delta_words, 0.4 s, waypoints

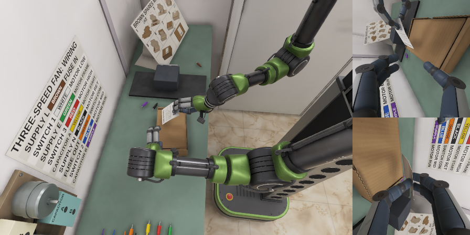R -23 699 472, -89 45 12, -46 -89 -9, 0, tips 0 -5 143, 12 6 146, -12 6 146. L -94 698 344, 2 50 87, 17 85 -49, 49, tips 0 34 145, 12 -33 146, -12 -33 147. Base. Camera 1706, -3 85 53, 100 4 0

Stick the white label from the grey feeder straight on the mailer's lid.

R right 7 down 43 near 31 tipnear 3 cw 5 tipleft 5t500521488i500480489m500480489 L right 0 open 1t500500500i500500500m500500500 B500500500
